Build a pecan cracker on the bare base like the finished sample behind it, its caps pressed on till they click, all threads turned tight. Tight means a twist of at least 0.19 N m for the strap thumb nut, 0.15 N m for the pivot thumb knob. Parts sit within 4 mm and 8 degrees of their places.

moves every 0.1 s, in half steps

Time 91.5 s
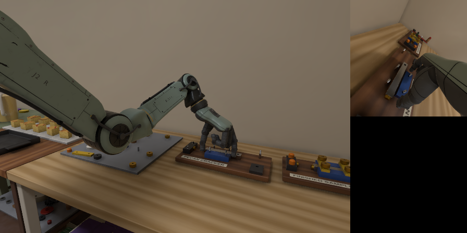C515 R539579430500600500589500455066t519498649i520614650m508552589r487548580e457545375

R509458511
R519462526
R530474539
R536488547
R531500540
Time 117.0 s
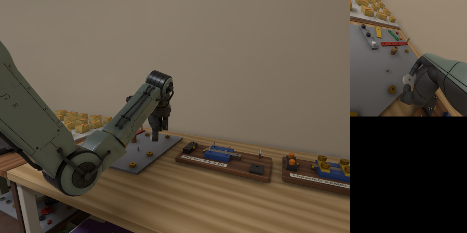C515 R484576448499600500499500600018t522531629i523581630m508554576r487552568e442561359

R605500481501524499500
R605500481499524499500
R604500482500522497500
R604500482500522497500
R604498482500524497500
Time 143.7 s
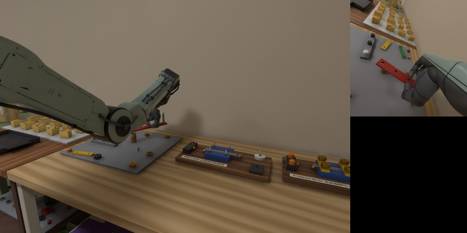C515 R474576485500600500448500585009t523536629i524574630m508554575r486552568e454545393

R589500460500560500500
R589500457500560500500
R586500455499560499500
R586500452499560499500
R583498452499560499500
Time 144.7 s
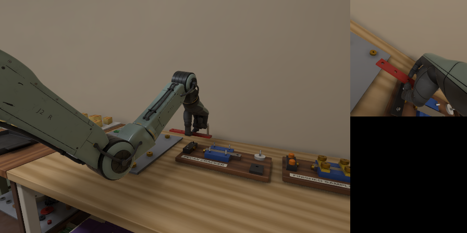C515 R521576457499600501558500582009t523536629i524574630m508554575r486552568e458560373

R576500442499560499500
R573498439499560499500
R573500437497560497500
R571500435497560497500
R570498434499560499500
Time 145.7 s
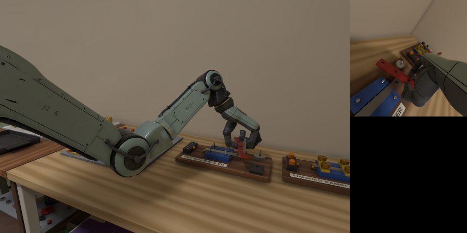C515 R559576419500600501598501479009t523536629i524574630m508554575r486552568e469556370

R554500433499552499500
R542500446497542500500
R527502465497528500500
R514508483499514499500
R503514494
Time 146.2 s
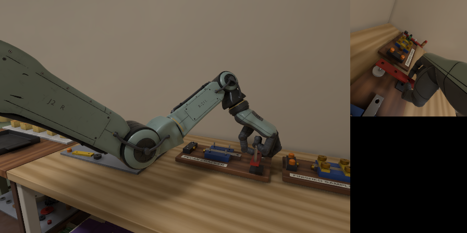C515 R567578408500600501588500452009t523536629i524574630m508554575r486552568e475551369

R499512499
R499508501
hold
hold
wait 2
R499504499
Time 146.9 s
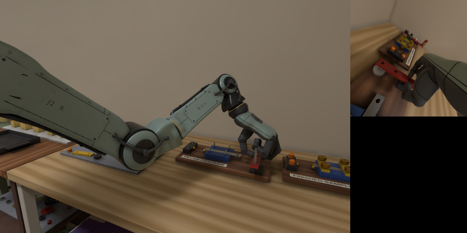C515 R567579408500600500588500453009t523536629i524574630m508554575r486552568e474551369

R499508499501498501500
R500510500501496501500
R501508499
R501508499
R500504500501500499500
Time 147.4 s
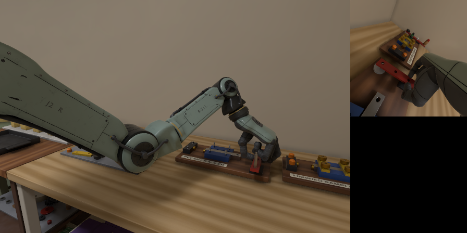C515 R567582408500600501589501454009t523536629i524574630m508554575r486552568e474552368

hold
R499500499
hold
hold
R499506501
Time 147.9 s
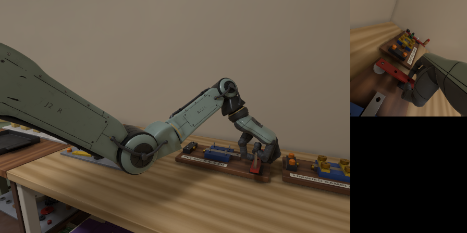C515 R567582408500600501589500454009t523536629i524574630m508554575r486552568e474553368

R499512501
R500514500500498500500
R500510500500496500500
R500508500500496500500
R500504500500494500500
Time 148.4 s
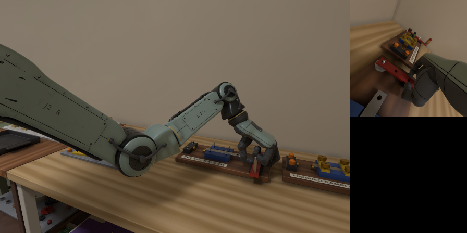C515 R567586408500600501590500457009t523536629i524574630m508554575r486552568e473554367

R500504500500494500500
R500502500500494500500
hold
hold
R499502501500504500500
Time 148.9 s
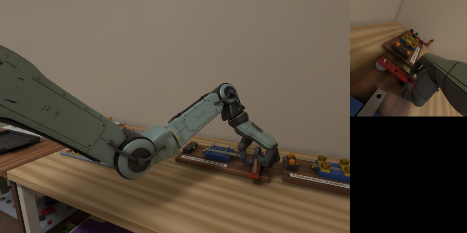C515 R567586408500600501591500460009t524536629i524574630m508554575r486552568e472555366

R499502501500508500500
R500500500500508500500
R500500500500506500500
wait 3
R500500500
hold
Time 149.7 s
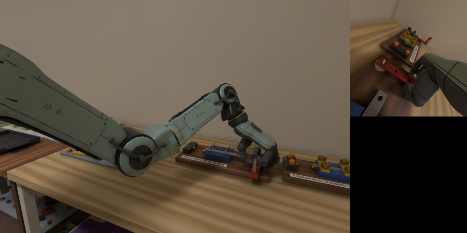C515 R567587408500600501589501455009t523536629i524574630m508554575r486552568e473554367

hold
Rt500506497i501493497
Rt499500500i500499500
Rt500499500i500501500
hold
Rt500499500i500501500
Rt500498500i500501500
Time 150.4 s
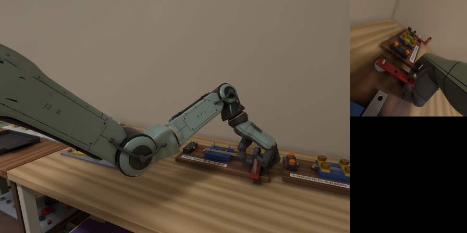C515 R567587408500600501589501454011t523535629i524575631m508554575r486552568e473554367

Rt500495500i499504499
Ri499505499
Rt500499500m500499503r500499503
Rm500499507r501498507
Ri500500501m500500508r501497508
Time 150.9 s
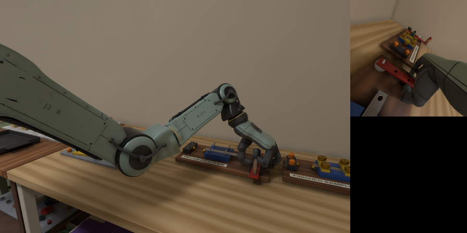C515 R567587408500600501589501455017t522531629i523581630m508553580r486550573e473554367

Rt500501500m500500507r500498507
Rm500500506r500499505
Rm500499505
Rr500500501
R500498500t500499500i500501500
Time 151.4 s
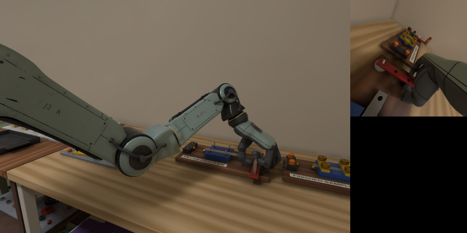C515 R567587408500600501589501454016t522532629i523580631m508552589r487548579e473554367

R500492500i500502500
R500482500i500501500m500500501
R497472500r500500501
R494470500
R494476500497498500500
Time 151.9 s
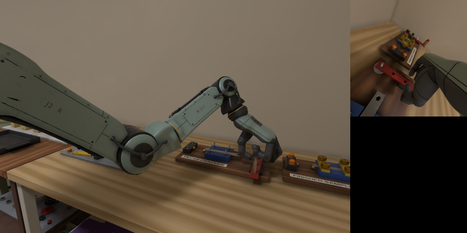C515 R567581408500600501589500455017t522531629i523582631m508552590r486548580e474553368

R494484500
R494492500
hold
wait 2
R500502500
Re497494497
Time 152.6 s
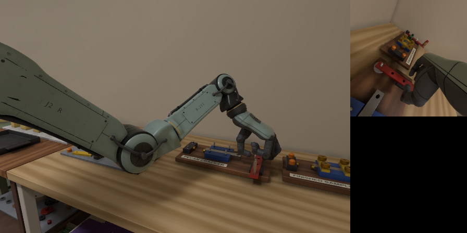C515 R566579408500600500589500455017t522531629i523582631m508552590r486548580e473553368

Re496486496
R500498500e496482496
Re496486496
hold
hold
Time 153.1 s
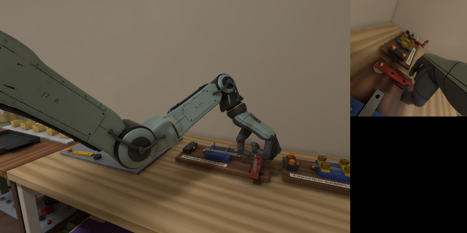C515 R566579408500600500589500455017t522531629i523582631m508552590r486548580e472549367

hold
hold
R493498502500496500500
R480498504500494500500
R456500509500486500500
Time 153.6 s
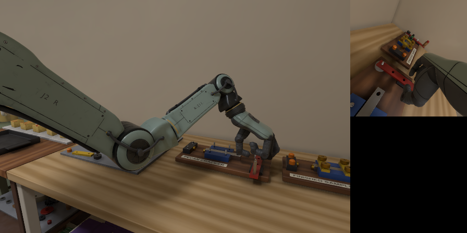C515 R565579408500600500590500457017t522531629i523582631m508552590r486548580e471551367

R431500515500478500500
R410500520500472500500
R399500523500468500500
R393502524499466501500
R393500524499466501500
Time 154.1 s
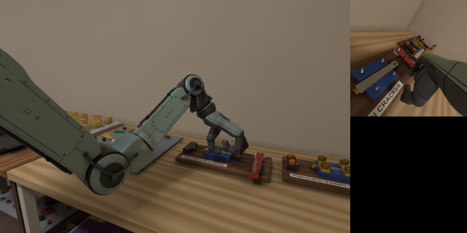C515 R540579414501600500599499483017t522531629i523582631m508552590r486548580e455564362

R392500522500466503500
R392502522500464503500
R393502524500464503500
R392500525500466503500
R392500525499466501500
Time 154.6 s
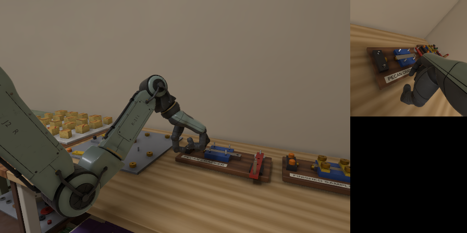C515 R510579421501600500599499516017t522531629i523582631m508552590r486548580e439573356

R395500525499466501500
R392500525500466503500
R392500525500466503500
R392502525500464503500
R392502525500464503500
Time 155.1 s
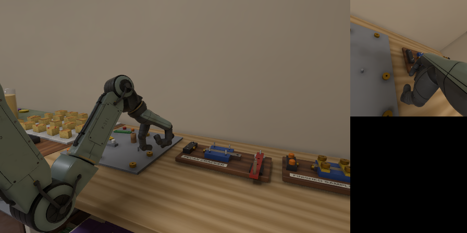C515 R480579427501600500588499547017t522531629i523582631m508552590r486548580e427578350

R393500524500466503500
R393500524500466503500
R393500526500464503500
R393502526500464503500
R392500525500466500500
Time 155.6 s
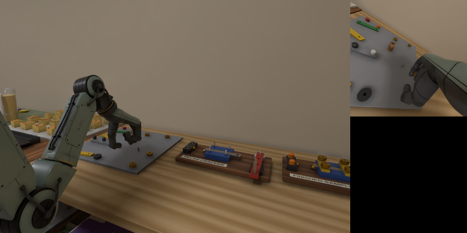C515 R451579434501600500568500574017t522531629i523582631m508552590r486548580e419579347

R392500525501466501500
R392500525500464503500
R393500526500464503500
R396502526500466503500
R402506523500468503500
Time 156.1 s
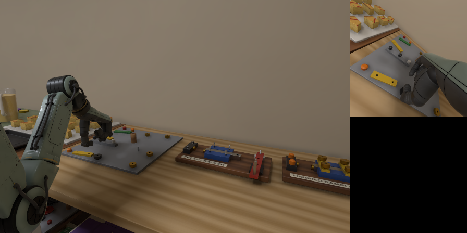C515 R422579441501600500540500592017t522531629i523582631m508552590r486548580e413579348

R423514518500476503500
R448524512500484503500
R473530508501492501500
R490532505501496501500
R499526501
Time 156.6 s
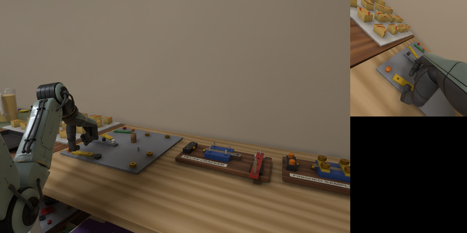C515 R409585444501600500528500596017t522531629i523582631m508552590r486548580e411580345

R501518499
R500508500
hold
hold
hold
R500506500
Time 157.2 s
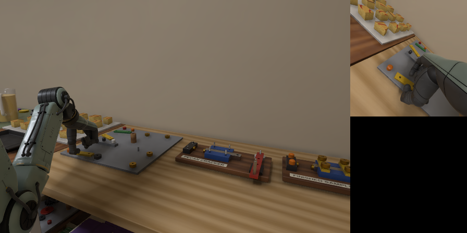C515 R409588444500600500527500596017t522531629i523582631m508552590r486548580e411580344

R500512500
R500514500
R500516500
R500514500
R500508500
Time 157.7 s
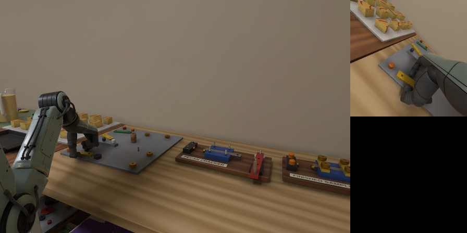C515 R409592444500600500527500596017t522531629i523582631m508552590r486548580e411581341

hold
hold
Rt500502500i500498500
Rt500505500i501495500
hold
Ri501495500
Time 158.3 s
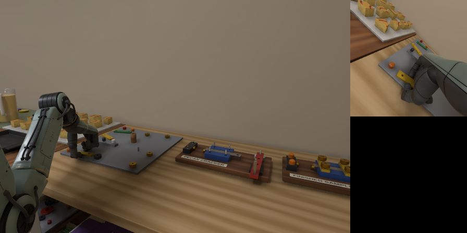C515 R409592444500600500527500596010t522535629i524577631m508552590r486548580e411581341

Rt500502500i500495500
Ri500495500
Rt500498500i500499500
Rt500502498i500497498m500500499r500500498
Rt501507496i501494496m500499496r500500496
Rt501510496i502492496
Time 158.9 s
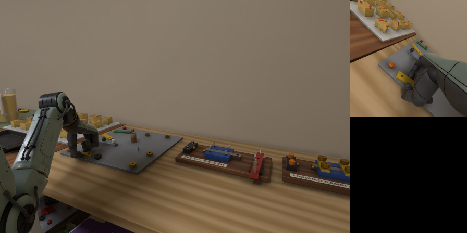C515 R409592444500600500527500596007t522537628i524573630m508552588r486548578e411581341

Rt501508497m500500496r500500496
Rt501510497i502490496m500500496r500500497
Ri501490496m500500496r500500497
Rm500500496r500501497
Rt501510496m500500496r500501497
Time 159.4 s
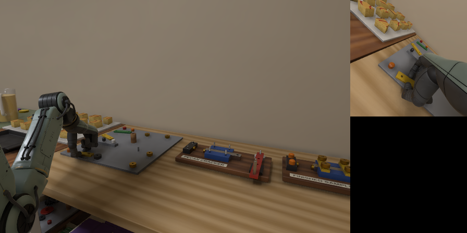C515 R409592444500600500527500596006t522537629i524573631m508552581r486549573e411581341

hold
R503490500i502490495m500501497r500501497
R506478500500502500500
R517458499500508500500
R534446496499512499500m500501498r500502498
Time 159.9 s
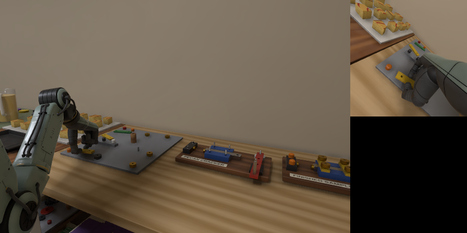C515 R411587444500600500530500595007t523537629i524573631m508553577r486550569e411580344

R558440497500520500500
R579446494500528500500
R593462494497534500500
R600478492497536500500
R600490492499538499500
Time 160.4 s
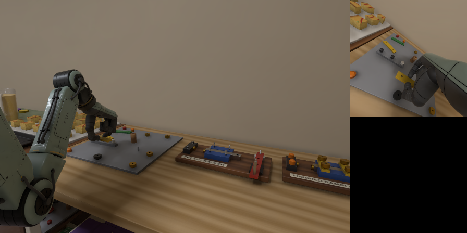C515 R432575442499600500554501584007t523537629i524573631m508554575r486552567e415578353

R600498492500538497500
R602500491500536497500
R603502492499536499500
R602502494500538500500
R602500494500538497500
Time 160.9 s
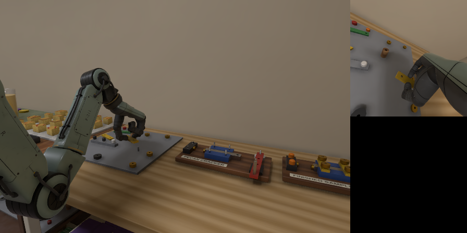C515 R460575440499600500580501560007t523537629i524573631m508554575r486552567e423576357

R600500492500536497500
R602500494500536497500
R603500492500538497500
R603500492500538497500
R602500494500536497500
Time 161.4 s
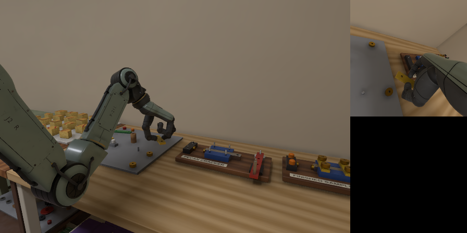C515 R488575437499600500596501529007t523537629i524573631m508554575r486552567e433571364

R600500492499536499500
R600500492500536500500
R603502492501536499500
R603502492500538497500
R602500494500538497500
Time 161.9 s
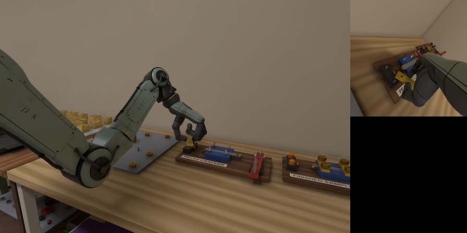C515 R516575435499600500600501494007t523537629i524573631m508554575r486552567e446563371

R602500494500536497500
R600500492500536497500
R596500494500534497500
R588500494500532497500
R565502495501524499500
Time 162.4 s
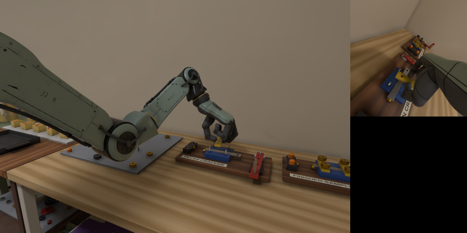C515 R541575432499600500593500464007t523537629i524573631m508554575r486552567e462549379

R542502499501514499500
R520506499500508497500
R506510500
R501510501500500500500
R500508500
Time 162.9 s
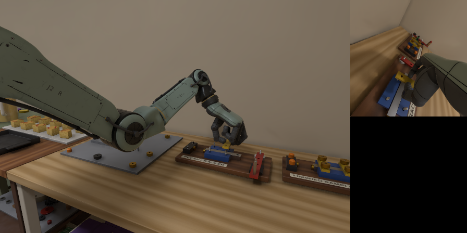C515 R549577432500600500589500455007t523537629i524573631m508554575r486552567e465545380

hold
hold
hold
R500504500501502499500
R500508500501506499500
